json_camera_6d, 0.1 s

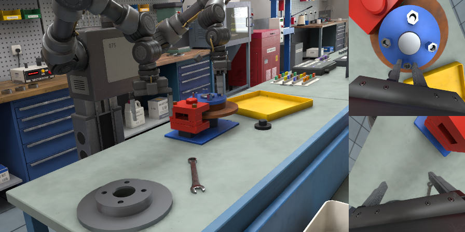R -72 -5 1153, 7 96 28, 97 -13 20, 110. L 180 -104 1372, 7 96 28, 5 -29 96, 28. Base. Camera 459, -7 -96 -29
{"right": {"position": [-0.072, -0.005, 1.153], "rotation": [-0.225, -0.260, 0.939, 0.972, -0.127, 0.198], "gripper": 0.110}, "left": {"position": [0.180, -0.104, 1.372], "rotation": [-0.996, 0.056, 0.064, 0.045, -0.286, 0.957], "gripper": 0.028}, "base": [0.000, 0.000, 0.000]}

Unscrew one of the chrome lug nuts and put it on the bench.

{"right": {"position": [-0.072, -0.005, 1.153], "rotation": [-0.225, -0.260, 0.939, 0.972, -0.126, 0.198], "gripper": 0.110}, "left": {"position": [0.181, -0.104, 1.372], "rotation": [-0.996, 0.052, 0.076, 0.058, -0.287, 0.956], "gripper": 0.028}, "base": [0.000, 0.000, 0.000]}
